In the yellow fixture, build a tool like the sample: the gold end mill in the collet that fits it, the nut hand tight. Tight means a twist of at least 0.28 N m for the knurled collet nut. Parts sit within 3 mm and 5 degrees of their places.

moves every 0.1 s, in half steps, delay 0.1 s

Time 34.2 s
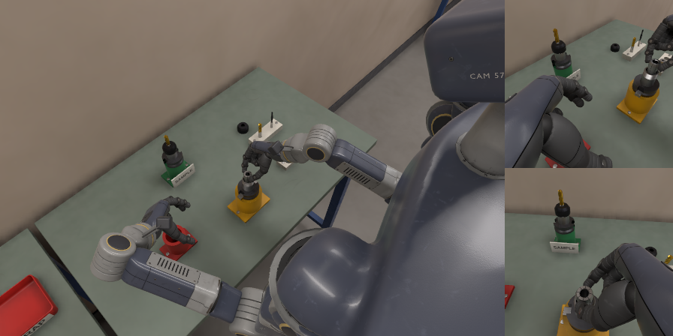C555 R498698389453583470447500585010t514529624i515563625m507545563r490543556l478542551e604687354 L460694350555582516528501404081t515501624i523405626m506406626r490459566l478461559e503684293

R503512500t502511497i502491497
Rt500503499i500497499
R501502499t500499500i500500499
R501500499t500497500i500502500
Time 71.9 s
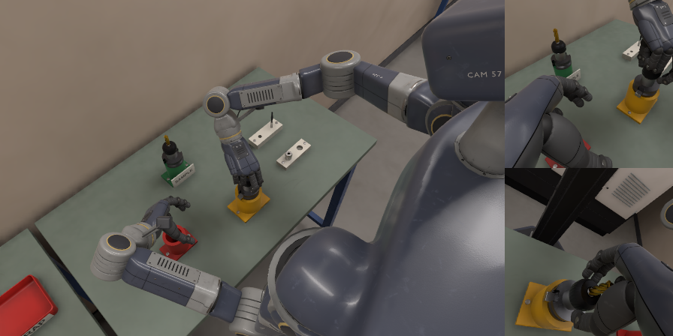C555 R497703388499600499560500420045t515517624i523577625m506577625r490540566l478539559e552636416 L460694350555582516528501404081t515501624i523405626m506406626r490459566l478461559e503684293

R503500500503412500500t500505500i500496500m500496500
R504498501501448499500
R504500501500480500500i500496500m500496500
Rt500501500i500501500m500500501
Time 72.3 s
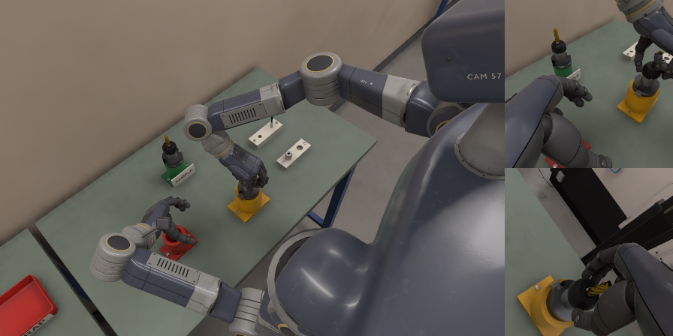C555 R498702387500600500595500470040t515519624i523574625m506574625r490540566l479539560e541632407 L460694350555582516528501404081t515501624i523405626m506406626r490459566l478461559e503684293

Rt500511498i500496499m500496499r500500499l500501498
Rt502523494i499490498m500491497r500500497l500500497
Rt503531490i499486497m500487495l501500497
R504498498500520500500t503528492i499489498m500489496r500500497l501500497
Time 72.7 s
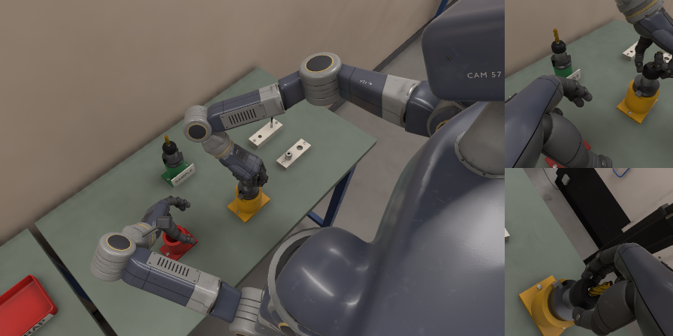C555 R497703388500600500596500472035t515521624i523572625m506572625r490540565l479539558e541632407 L460694350555582516528501404081t515501624i523405626m506406626r490459566l478461559e503684293

R506498497500562500500t502527492i499488497m500488496r500500497e526512522
R507500498500596500500t502524494i498489498m499489497l501500498
R507500498500606500500t502521495i499490499m499491498r500500497l500500498e566526549
R504500498499608501500t502518496i499493499m500493498l500500498
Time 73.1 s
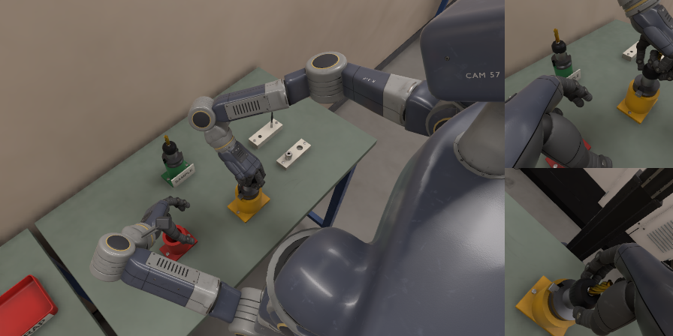C555 R497703388500600500576500435034t514522624i524571625m506571624r490540561l479539555e547635412 L460694350555582517528501404081t515501624i523405626m506406626r490459566l478461559e503684293

R504500498499608501500t503515497i499495499m500495499r500501497l500500498e595532549
R504500498499610501500t503512498i499496499m500496499l500501498
R504500498500610500500t503510498i499497499m500497499r500501498e607530533
R504500498500606500500r500501498
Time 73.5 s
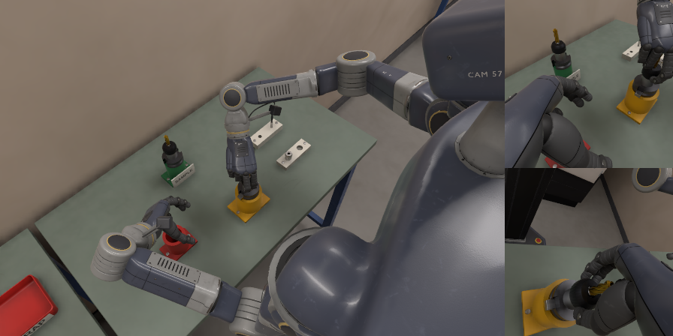C555 R498703388500600500505500400035t514521624i524571625m506572625r490540558l479540553e568641423 L460694350555582516528501404081t515501624i523405626m506406626r490459566l478461559e503684293

R504500498499602501500t503511498m500495499l500501499e592518516
R504500498499598501500t504514497i499494499m500493498r499501499
R503500497500592500500t504517497i499492499m500491498r499502499l500501499e562518498
R504500496500588500500t504517496i499491498e553554473
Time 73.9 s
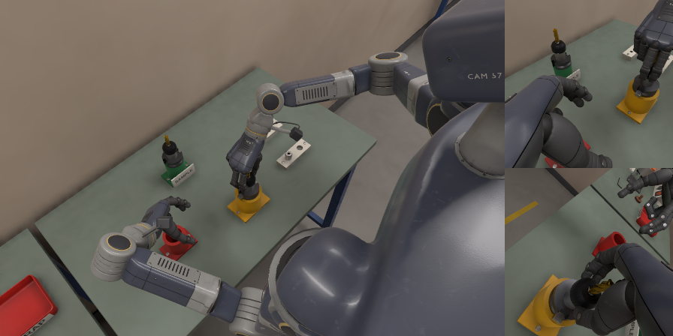C555 R498703388500600500433500426035t514522624i523572625m506573625r490541556l478541551e588645427 L460694350555582516528501404081t515501624i523405626m506406626r490459566l478461559e503685293

R504500496499586501500e543572458
R503500497500586500500t504515497
R503500497501590499500t504514497i499492499m500492498
R501500496501598501500
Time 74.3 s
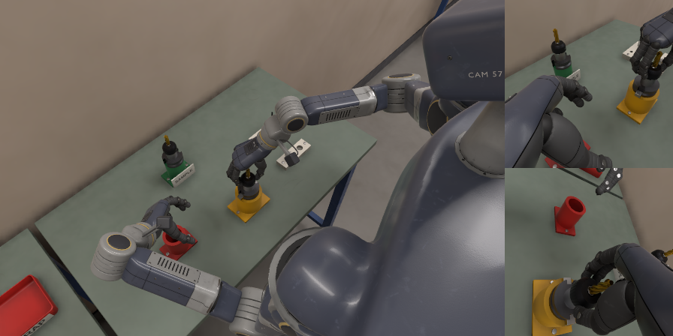C555 R498703388501600499400501491035t515523624i524572625m506573625r490543556l478542551e596661417 L460694350555582516528501404081t515501624i523405626m506406626r490459566l478461559e503684293

R501500496501606501500t503513497i499492499
R501500499500608500500m500493498
R501500499501608499500t502512498i499493499e418534441
R501500499501608499500t502512498
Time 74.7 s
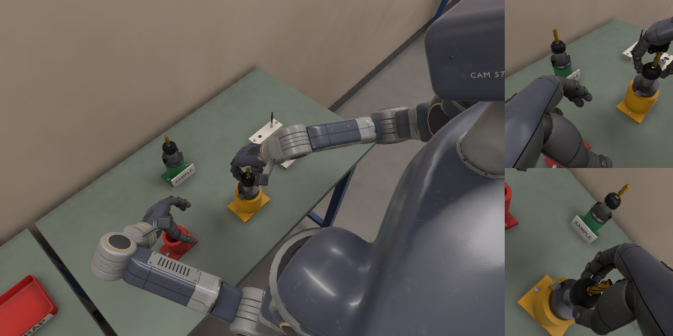C555 R498703388500600499418500557035t516522624i524572625m506572625r490543556l478542551e590672405 L461694350555582516528501404081t515501624i523405626m506406626r490459566l478461559e503684293

R503500497503598500500t501508499i499496499m500496499e411502460
R503500497501562499500t500502500i500499500m500499500
R503500497501524499500t500499500i500501500m500501500
R504498498500502500500t501498500i500503500m500502500
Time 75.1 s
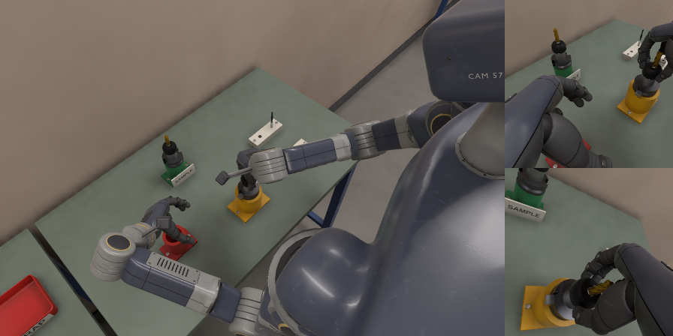C555 R497703388500600499472501596036t515521624i524573625m506573625r490543556l478542551e572673396 L460694350555582516528501404081t515501624i523405626m506406626r490459566l478461559e503684293

R504500498500480500500t501497500i500504500m500503500
R503500500500440500500t501497500m500503500
R501498501500408500500e582498539
R503498500501396501500t500498500r500499502l500499501e586484552
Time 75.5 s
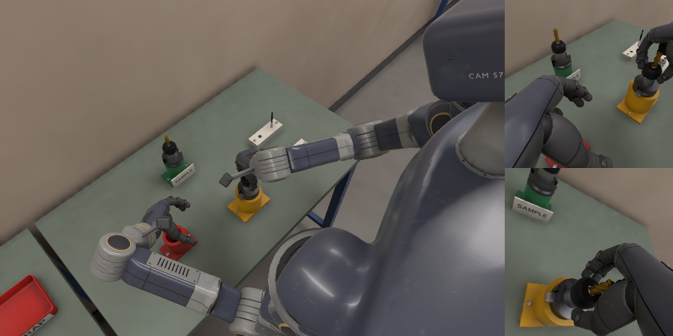C555 R498703388500600499453501588042t516519624i524576625m506576625r490543556l478542551e578674398 L460694350555582516528501404081t515501624i523405626m506406626r490459566l478461559e503684293

R503498500500394503500r501497503l501497503
R503498500499394501500t499499500r500498506l501498505e564450564
R503498500500396500500r500499504
R503500500500402500500
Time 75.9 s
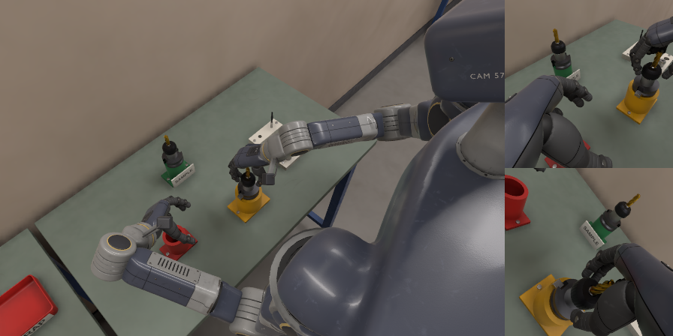C555 R498703387500600500404500527045t516517624i524577625m506577625r490540559l479539554e594667410 L461693350555582516528501404081t515501624i523405626m506406626r490459566l478461559e503684293

R501498499499410501500r500501504l500501503
R501496501499414501500
R500496503499414501500r500500502
R499496501497412500500r500500502l500500501
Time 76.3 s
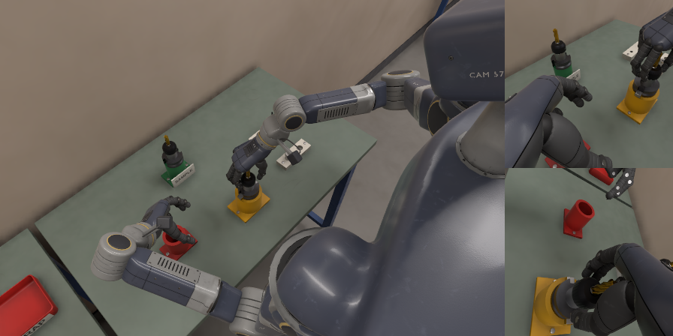C555 R498703388501600501410501457045t515517624i524577625m506577625r490541564l478540558e595652423 L460694350555582516528501404081t515501624i523405626m506406626r490459566l478461559e503684293

R499496499497406500500r500499501
R500496497499402501500
R500498497499398501500l501499501
R500498497500394500500e393466481
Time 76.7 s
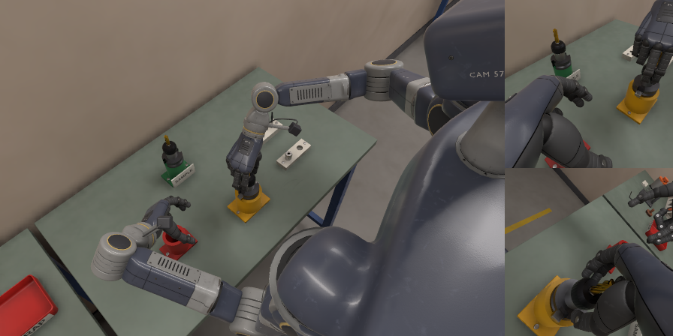C555 R498703388500600500460500409045t515517624i524577625m506577625r490540566l478540559e581647424 L461694350555582516528501404081t515501624i523405626m506406626r490459566l478461559e503684293

R500498497501394501500
R501498499501394501500e396462462
R501500499500394500500
R501500499500394500500e412466447
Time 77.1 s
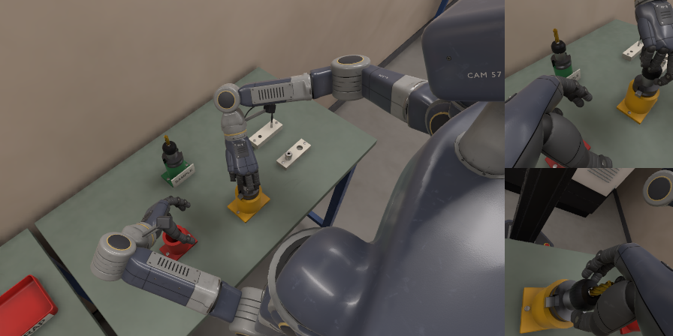C555 R498703388499600499539500408045t515517624i524577625m506577625r490540566l479539559e558640418 L460694350555582516528501404081t515501624i523405626m506406626r490459566l478461559e503684293

R503500500503394500500
R503498500503406500500t500505500i500495500m500495500
R503498500503442500500
R503500503501476501500t500505500i500495500m500495500e487488490
